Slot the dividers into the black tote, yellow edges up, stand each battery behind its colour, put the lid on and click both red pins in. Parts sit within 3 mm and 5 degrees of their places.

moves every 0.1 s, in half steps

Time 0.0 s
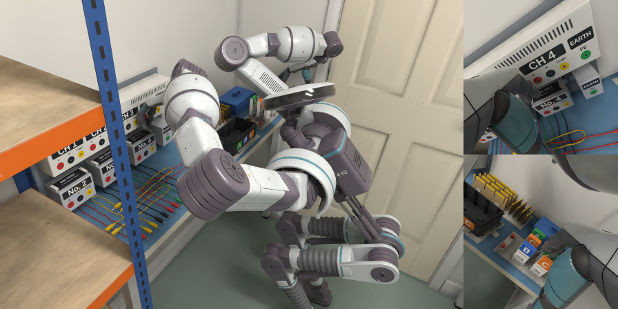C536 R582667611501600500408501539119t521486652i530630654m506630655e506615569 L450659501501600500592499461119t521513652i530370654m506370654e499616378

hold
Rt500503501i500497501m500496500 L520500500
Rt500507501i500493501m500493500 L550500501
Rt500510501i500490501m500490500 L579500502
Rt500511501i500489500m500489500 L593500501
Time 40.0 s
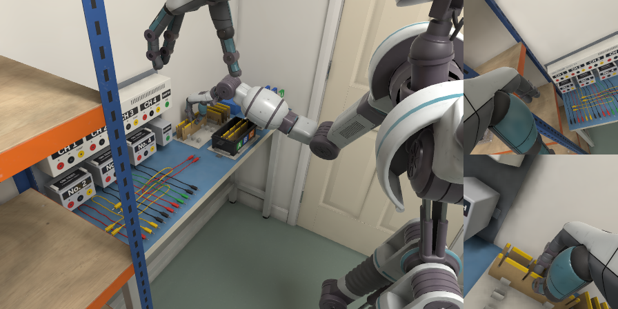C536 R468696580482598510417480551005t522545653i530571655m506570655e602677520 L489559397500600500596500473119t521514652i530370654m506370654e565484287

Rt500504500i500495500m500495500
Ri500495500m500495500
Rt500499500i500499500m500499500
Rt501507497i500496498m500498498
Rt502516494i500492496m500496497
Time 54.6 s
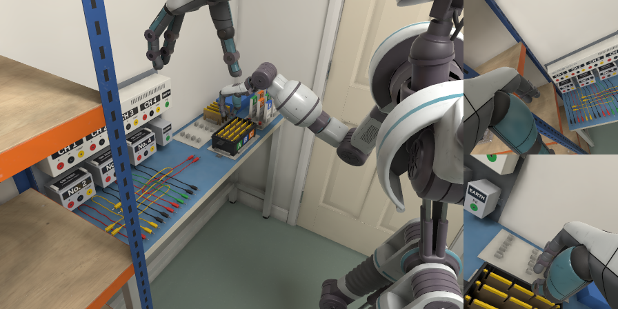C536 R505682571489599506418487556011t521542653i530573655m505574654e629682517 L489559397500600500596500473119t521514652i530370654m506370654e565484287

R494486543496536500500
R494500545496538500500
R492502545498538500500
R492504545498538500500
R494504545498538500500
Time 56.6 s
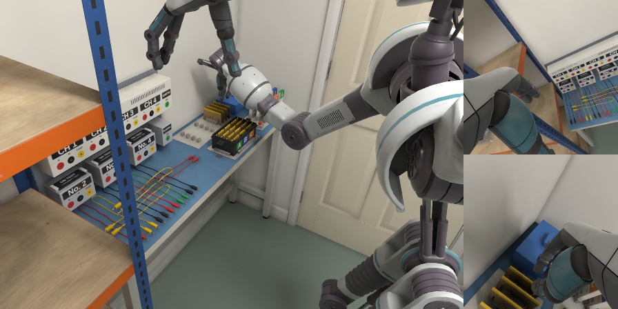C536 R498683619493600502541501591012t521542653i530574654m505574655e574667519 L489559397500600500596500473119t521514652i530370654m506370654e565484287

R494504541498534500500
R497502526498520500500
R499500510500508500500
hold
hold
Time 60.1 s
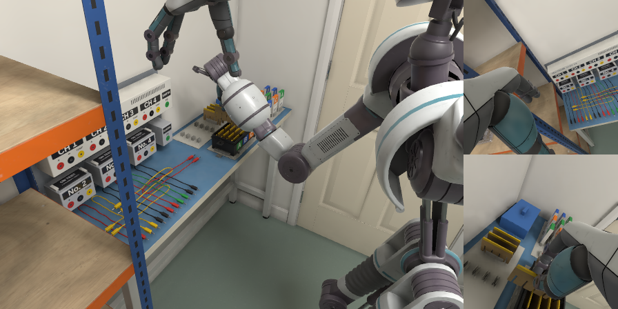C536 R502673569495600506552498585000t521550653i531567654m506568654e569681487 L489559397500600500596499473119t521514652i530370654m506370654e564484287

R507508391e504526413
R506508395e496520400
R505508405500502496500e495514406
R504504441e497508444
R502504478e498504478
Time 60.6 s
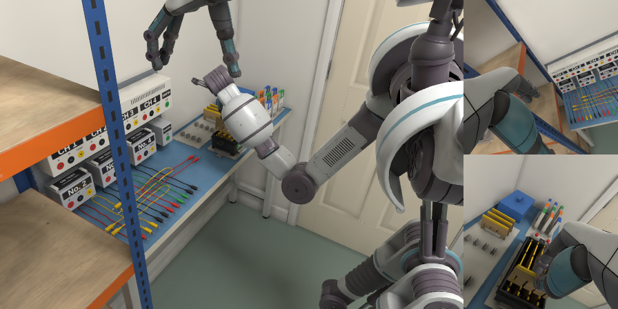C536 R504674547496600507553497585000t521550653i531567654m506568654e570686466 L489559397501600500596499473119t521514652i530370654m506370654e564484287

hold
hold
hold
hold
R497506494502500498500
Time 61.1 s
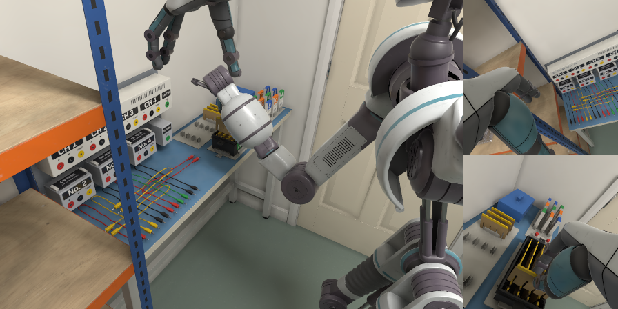C536 R504674547496600506553497585000t521550653i531567654m506568654e570686466 L489559397500600500596500473119t521514652i530370654m506370654e564484287

R495516492502500496500
R497524494t503519493m500493496e512506499
R498528498e519508508
R500536500e527510511
R500542500e524510504
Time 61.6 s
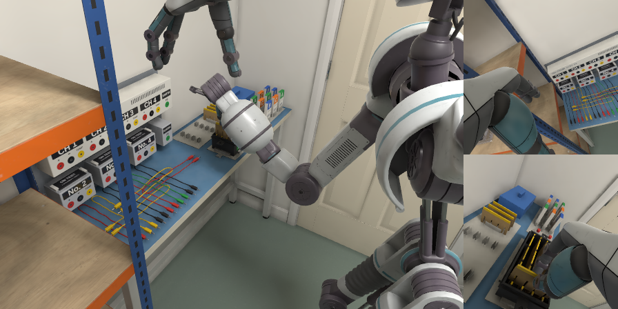C536 R503682546498600507553495585000t522550653i531567654m506568654e574688467 L489559397500600500596500473119t521514652i530370654m506370654e564484287

R500548500500500500500e524512496
R500548500e526512503
R500530500e521508508
hold
R500500500
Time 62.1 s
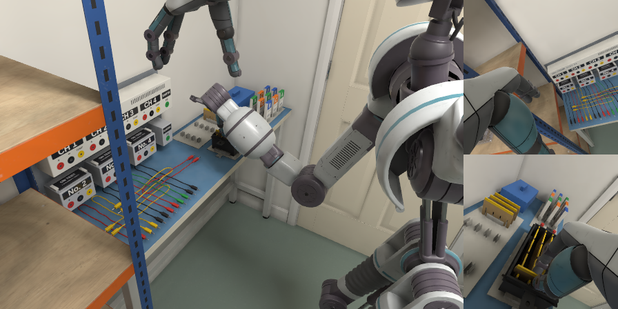C536 R503690546498600507553495585000t522550653i531567654m506568654e579690467 L489559397500600500596500473119t521514652i530370654m506370654e565484287

hold
Rt502515495i499491497m500495498
Rt501505498i500497499m500498499
Rt500499500i500501500m500501500
hold
Ri500501500m500501500
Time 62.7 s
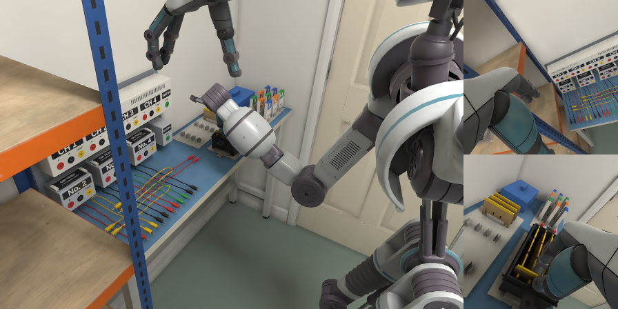C536 R503690546498600507553495585001t522548653i531569655m506569654e579690467 L489559397500600500596500473119t521514652i530370654m506370654e564484287

Rt500499500i500501500m500501500
Rt500498500i500502500m500503500
hold
Rt500498500
Ri500501500
R500498500i499501500
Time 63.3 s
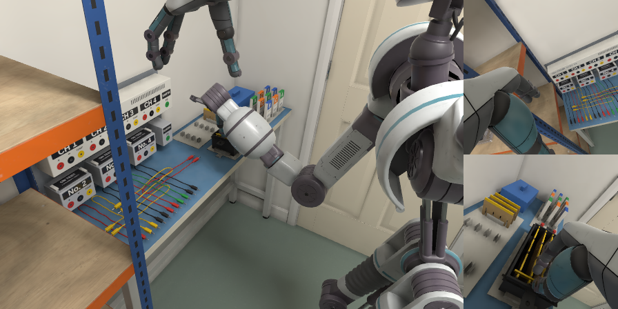C536 R503690546498600507553495585006t521545653i531571655m506572654e579690467 L489559397500600500596500473119t521514652i530370654m506370654e564484287

R500486500t500499500
R498470504t500498500i499502500m500501500
R498452520t500497500i500503500m500502500
R496446543e463478530
R493466573
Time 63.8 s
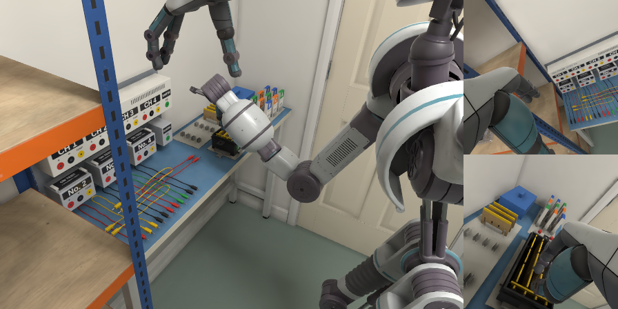C536 R503681551498600507553495585011t521542653i530574655m506574654e574687471 L489559397500600500596500473119t521514652i530370654m506370654e564484287

R489494595498500502500
R488510608
R488510608498500502500
R488512608
R488512608500498504500e488472565
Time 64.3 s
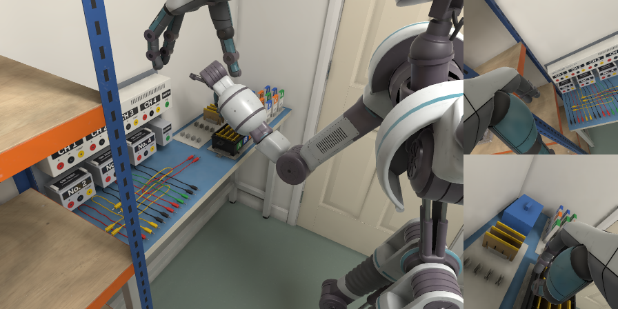C536 R499682577498600505553497585012t521542653i530574655m506574654e567680486 L489559397500600500596500473119t521514652i530370654m506370654e565484287

R488512608e490470565
R490510607500500504500e488466565
R490510607500500504500
R488512608500500504500
R490512601500498504500
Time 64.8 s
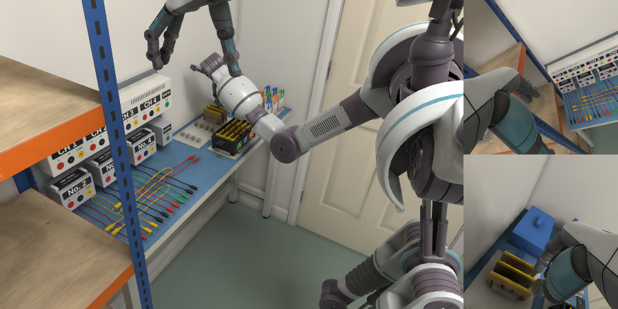C536 R496685604496600503552499585012t521542653i530574655m506574654e562670503 L489559397500600500596500473119t521514652i530370654m506370654e564484287

R490510587
R495506553
R498502520
hold
hold
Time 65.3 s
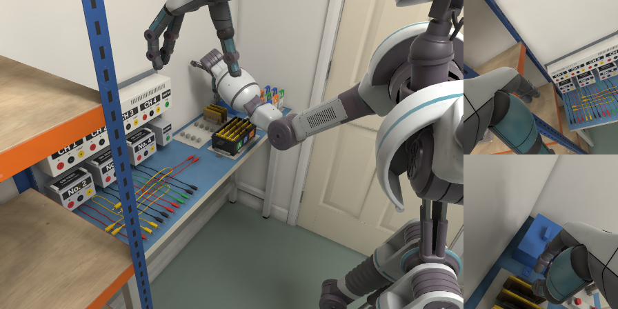C536 R494686616495600503552500586012t521542653i530574655m506574654e561664511 L489559397500600500596500473119t521514652i530370654m506370654e564484287

R498518498500500502500
R498536498
R498548500
R498544500t500502500i500498500m500499500
R498528498t500505500i500495500m500496500
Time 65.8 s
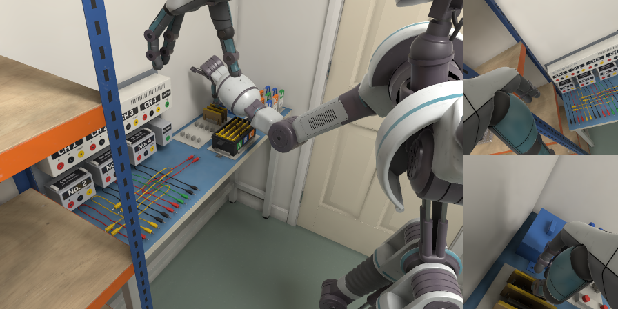C536 R494694616494600503552500586012t521542653i530574655m506574654e562666509 L489559397500600500596500473119t521514652i530370654m506370654e564484287

R500510496i500495500
R498496496t500505500i500494500m500495500
Rt500504500i500494500m500495500
R498500498t500504500i500495500m500495500
Rt500501500i500498499m501500500
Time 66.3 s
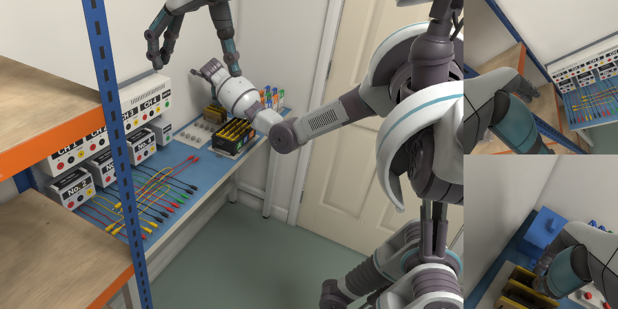C536 R493695615494600503552500586000t521547654i530567655m505568655e562666509 L489559397500600500596500473119t521514652i530370654m506370654e565484287

Rt501509497i499495498m500499499
Rt502517494i499490496m500497498
Rt503521491i499486494m500494496
Rm501493497
R500496500t502520493i500485494m501492497
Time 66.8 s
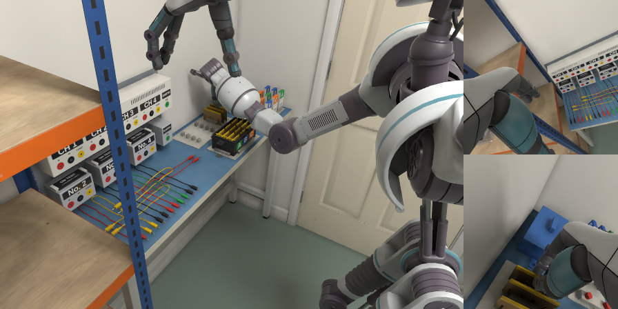C536 R493695615494600503552500586000t521549652i530566655m506568654e562666509 L489559397500600500596500473119t521514652i530370654m506370654e564484287

R500480500
R500458500t502520493m500493497
R500430500
R502414496
R508410475
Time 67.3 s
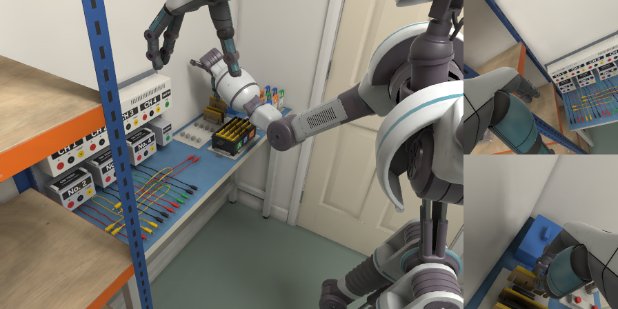C536 R493682615494600504552500586000t521549653i531566655m506567654e559664510 L489559397500600500596500473119t521514652i530370654m506370654e565484287

R513424450
R519456424502500498500e513532467
R525484405e525548451
R528506395
R528506395500500498500
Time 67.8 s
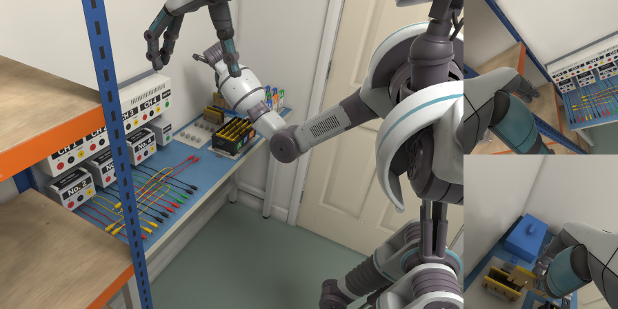C536 R499672596494600505552499586000t521549653i531566655m506567654e563672500 L489559397501600500596499473119t521514652i530370654m506370654e564484287

R526508395500500496500
R528508393500502496500
R528508395
R526508395500500498500e534536440
R525508403500500496500e533532445
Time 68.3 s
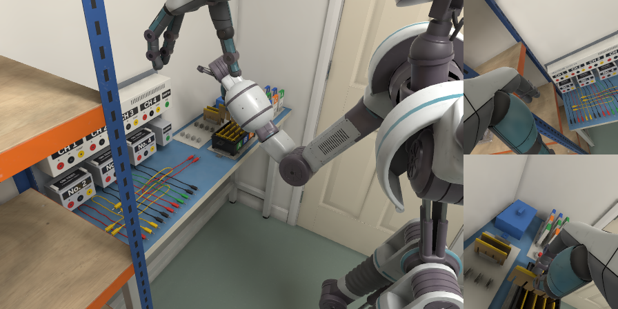C536 R507673569494600507552497585000t521549653i531566655m506567654e571683483 L489559397501600500596499473119t521514652i530370654m506370654e564484287

R524508415e520524442
R515504448e506514457
hold
hold
hold
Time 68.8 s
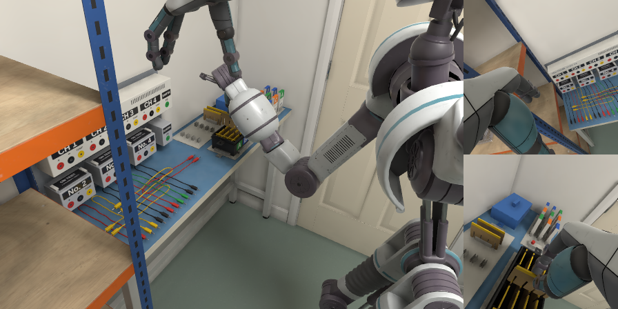C536 R510673558496600507552496585000t521549653i531566655m506567654e574687475 L489559397500600500596500473119t521514652i530370654m506370654e564484287

R500502500
hold
hold
R500502498
hold
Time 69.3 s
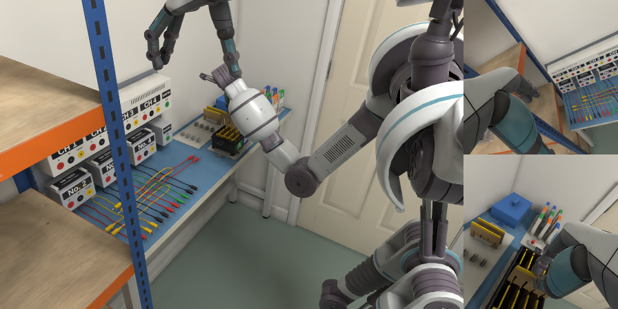C536 R510673558496600507552497585000t521549653i531566655m506567654e574687475 L489559397500600500596500473119t521514652i530370654m506370654e565484287

hold
hold
hold
R500508500500504500500
R500518502
R500526502498504500500
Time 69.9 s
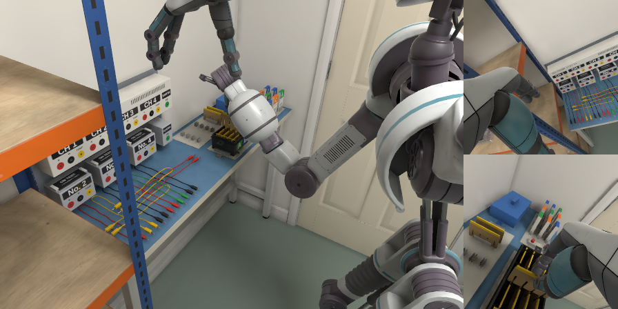C536 R510675558496600507554497584000t521549653i531566655m506567654e574687474 L489559397500600500596500473119t521514652i530370654m506370654e565484287

R500530500
R500536500
R502544500
R502550500
R500550500
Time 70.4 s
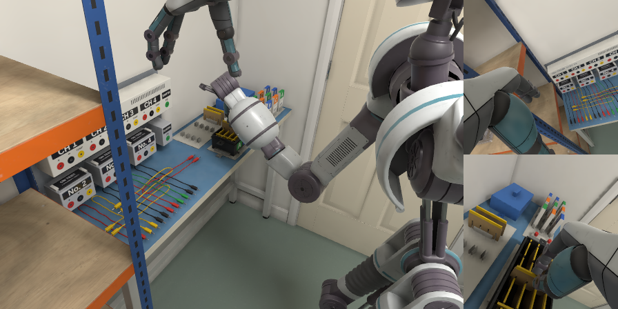C536 R510686558496600506554497584000t521549653i531566655m506567654e577689470 L489559397500600500596500473119t521514652i530370654m506370654e564484287

R498532500
R500512500
hold
hold
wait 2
R500498502
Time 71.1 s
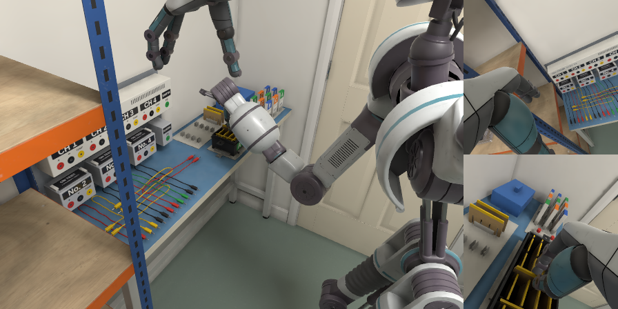C536 R510690558496600506554497584000t521549653i531566655m506567654e579690469 L489559397500600500596500473119t521514652i530370654m506370654e564484287

hold
hold
hold
hold
Rt503518493i498487495
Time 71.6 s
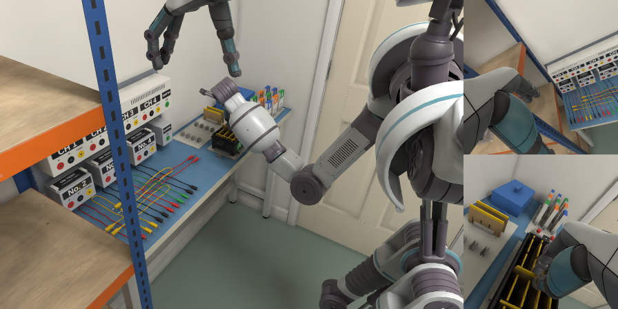C536 R510690558496600506554497584000t521549653i531566655m506567654e579690469 L489559397500600500596500473119t521514652i530370654m506370654e564484287

Rt501508497i499494498m500497498
Rt500499500i501500500m500501500
Ri501501500
Rm500501500
Rt500500499i500501500m500501500
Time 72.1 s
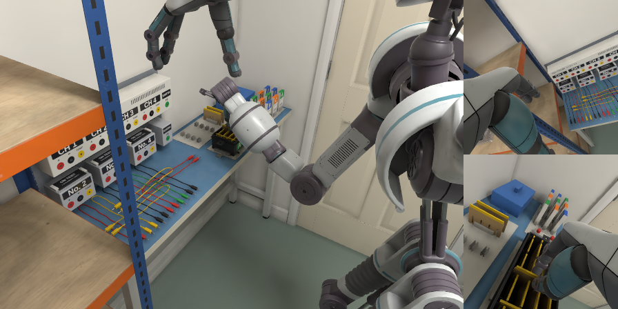C536 R510690558496600506554497584002t521547653i531568655m505569655e579690469 L489559397500600500596500473119t521514652i530370654m506370654e564484287

Rt500499500i500502500m500502500
Rt500496500i500504500m500504500
Ri500503499m500503500
Rt500498500i499503500
hold
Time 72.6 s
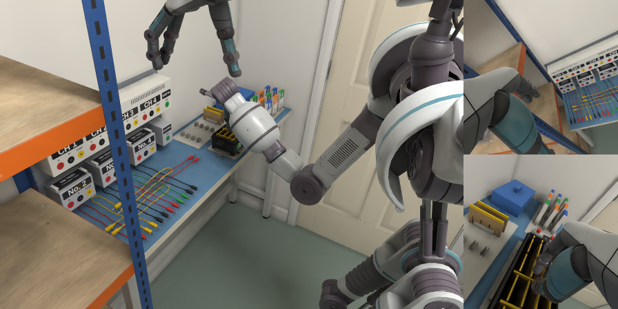C536 R510690558496600506554497584009t521543653i531571654m505573655e579690469 L489559397500600500596500473119t521514652i530370654m506370654e564484287

R500490500i499501500
R500478500e497496512
R495458513t500498500i499502500m500502500
R489444529
R479456556
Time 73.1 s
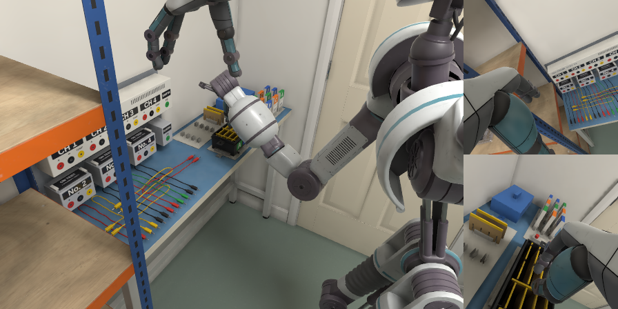C536 R509682560496600506554497584011t521542653i530574655m505574655e575687474 L489559397500600500596500473119t521514652i530370654m506370654e565484287

R472488581500498500500
R467510594498498502500
R467514598498498502500
R465512598500498502500e476466565
R467514598500498502500
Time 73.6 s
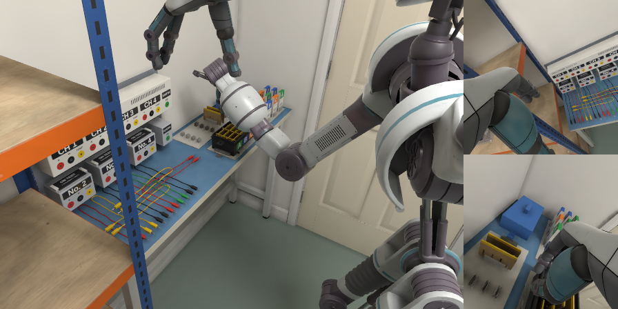C536 R501682583496600504553499585013t521541653i529574655m505574655e566679489 L489559397500600500596500473119t521514652i530370654m506370654e565484287

R467514600500498504500
R465514598
R467514592500498504500
R470512585
R482508558
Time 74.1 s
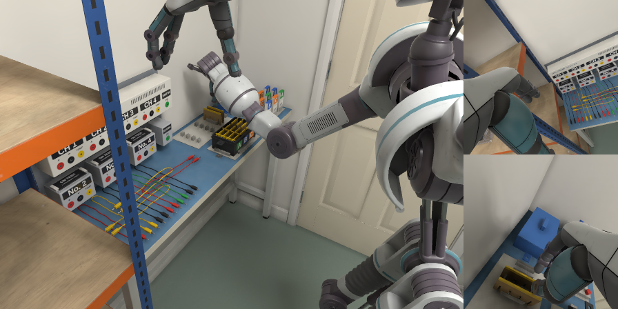C536 R492686607495600503552500585013t521541653i529574655m505574655e559666505 L489559397500600500596500473119t521514652i530370654m506370654e565484287

R490502525
hold
R500498498
hold
hold
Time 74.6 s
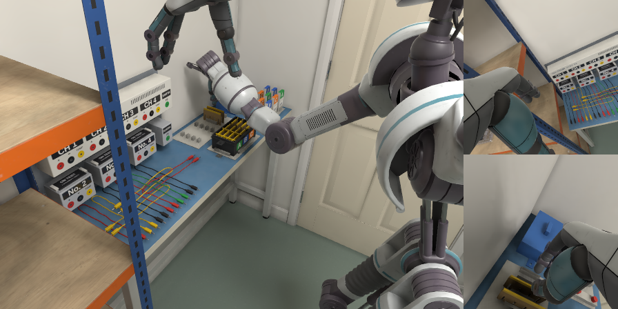C536 R491686610494600503552500585013t521541653i529574655m505574655e558665506 L489559397500600500596500473119t521514652i530370654m506370654e565484287

hold
R498502502
hold
R500500500
hold
hold
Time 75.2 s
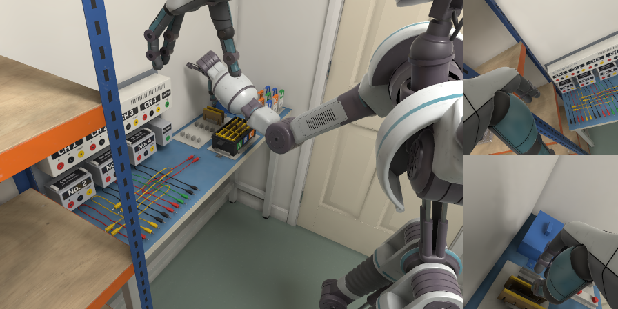C536 R490686611494600504552500585013t521541653i529574655m505574655e558665506 L489559397500600500596500473119t521514652i530370654m506370654e564484287

R500518500
R500534498500498500500
R500546498
R500544500t500502500i500497500m500498500
R500528500t500505500i500494500m500495500
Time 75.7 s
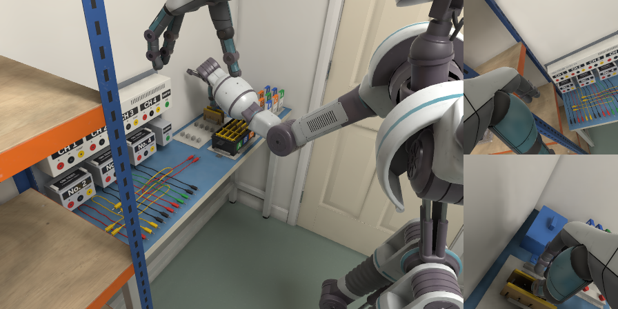C536 R490694610494600503551500586012t521542653i529574655m505574655e560667505 L489559397500600500596500473119t521514652i530370654m506370654e564484287

R498510498i500494500m500495500
R498498496t500505500i500493500m500494500
R497500494t500504500i500495500m500494500
Rt500504500
Rt501507498i500494498m501499499
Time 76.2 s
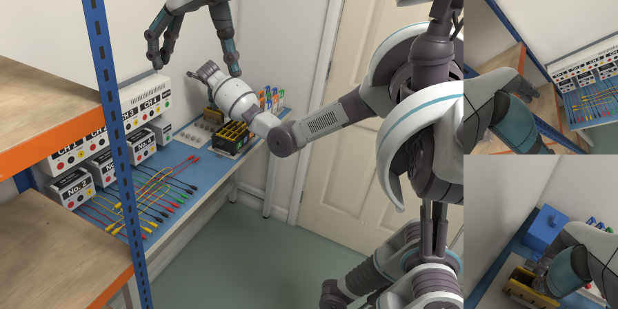C536 R490695609494600504551500586000t521546654i530567656m505567655e560667504 L489559397500600500596500473119t521514652i530370654m506370654e564484287

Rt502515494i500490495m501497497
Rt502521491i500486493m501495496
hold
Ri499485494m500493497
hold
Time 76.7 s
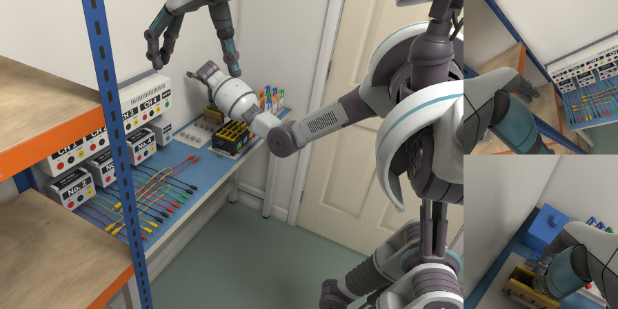C536 R490696610494600504551500586000t522548652i531566654m506567654e560667504 L489559397500600500596500473119t521514652i530370654m506370654e564484287

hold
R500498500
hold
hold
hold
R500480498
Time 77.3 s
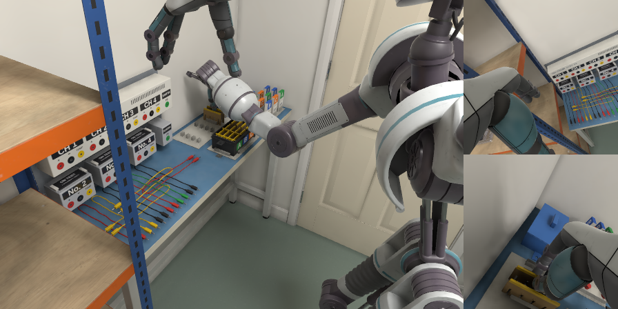C536 R490695610494600504551500586000t521548652i530565655m506567654e560667504 L489559397500600500596500473119t521514652i530370654m506370654e564484287

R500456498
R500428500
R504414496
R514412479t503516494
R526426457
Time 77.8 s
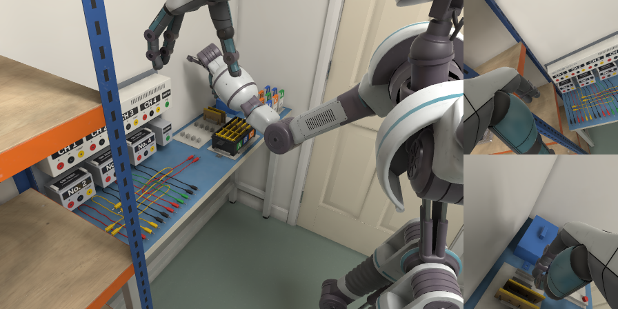C536 R492676607493600504551500586000t521552651i530563654m506562652e557665505 L489559397501600500596499473119t521514652i530370654m506370654e565484287

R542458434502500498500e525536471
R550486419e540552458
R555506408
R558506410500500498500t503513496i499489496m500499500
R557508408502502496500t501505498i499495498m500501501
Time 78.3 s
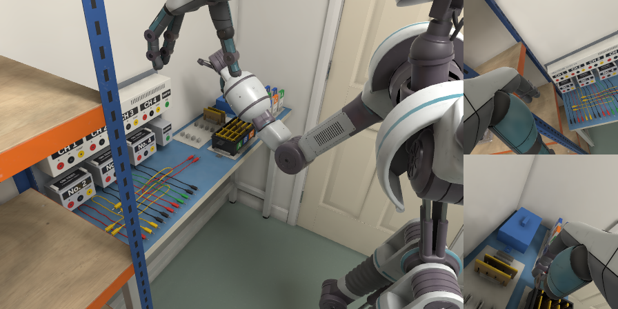C536 R506672586494600506551498586000t521552651i530564654m506563653e567677494 L489559397501600500596499473119t521514652i530370654m506370654e564484287

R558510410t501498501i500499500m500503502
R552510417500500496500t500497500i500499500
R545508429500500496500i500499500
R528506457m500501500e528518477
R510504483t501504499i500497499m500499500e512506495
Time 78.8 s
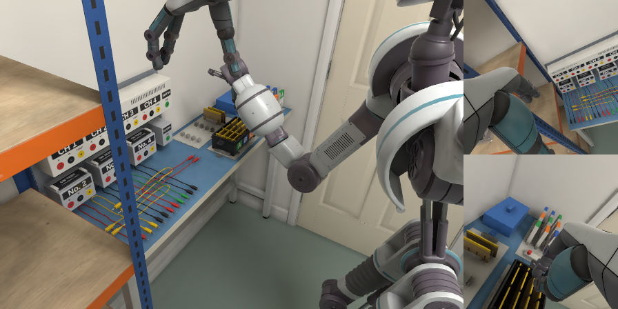C536 R517674570495600508552496585000t520548652i530564655m506565654e578687481 L489559397501600500596500473119t521514652i530370654m506370654e564484287

Rt502512496i500492496m500497498e500500504
Rt503519493i499488494m500494497
Rt502511497i499493497m500498499
Rt501502499i499498499m500501500
R491506513t501500500i500499500m500502501
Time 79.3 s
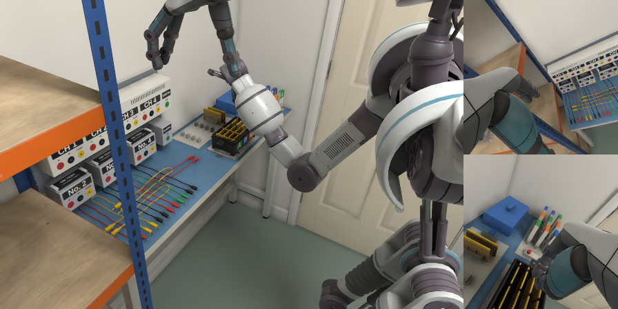C536 R517674570496600507552496585000t520552651i530564654m506564653e578687482 L489559397500600500596500473119t521514652i530370654m506370654e565484287

R476514541t501495501i500504501m500505501
R460520566498500502500t501490501i501510501m500509501
R451524579t501489501i501512501m500509501
R450526583498500502500t500492501i500509500
R450526583498498502500t500497501i499504500
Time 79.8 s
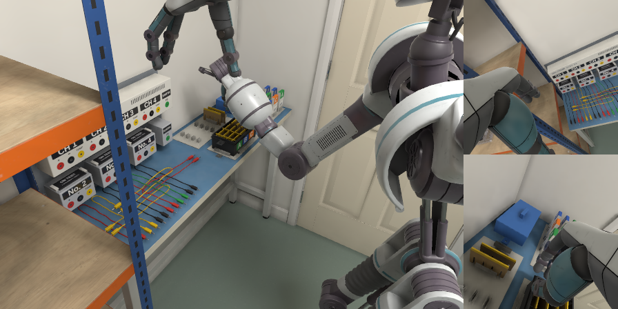C536 R505680587496600505552498585014t521540652i531576655m506574655e570680490 L489559397500600500596500473119t521514652i530370654m506370654e564484287

R452522583i499500500
R452522583500500504500
R451524579500500504500t500501500e471456553
R457522574
R469516555500500502500t501501500i500499499
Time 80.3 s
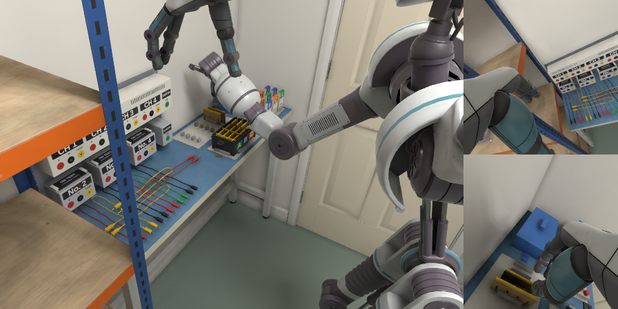C536 R493686607495600503551500586014t521541653i530575655m506574655e561669503 L489559397500600500596500473119t521514652i530370654m506370654e565484287

R485506528
R497500506
hold
hold
R500518500
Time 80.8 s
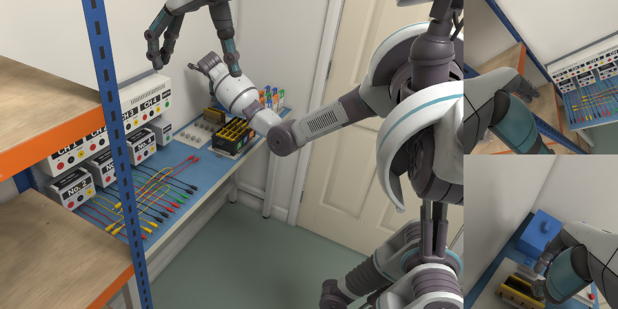C536 R492686608494600503552500586013t521541653i530574654m506574655e560667505 L489559397500600500596500473119t521514652i530370654m506370654e565484287

R500536500
R500548500
R498542500t500501500m500498500
R500528498t500504500i500496500m500495500
R500510496m500495500
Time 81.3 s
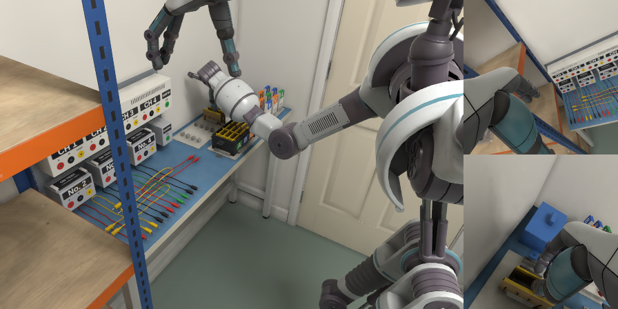C536 R492696608494600503552500586008t522543653i530573654m506571655e561669504 L489559397500600500596500473119t521514652i530370654m506370654e564484287

R498500496t500504500m500495500
Rt500504500i500496500m500495500
Rt500504500i500496500m500495500
Rt500499500i500496500m500499499
Rt500501500m500498499
